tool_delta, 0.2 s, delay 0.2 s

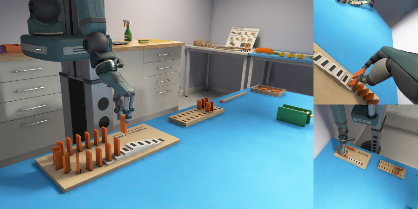R -95 291 756, -2 100 -4, 70 -2 -71, 9, tips 15 29 125, 16 62 126, 6 44 69. Base. Camera 433, 1 31 95, 100 -2 0

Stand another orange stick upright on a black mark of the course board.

R505500536500500500491t501506499i501494499m500500501 B500500500
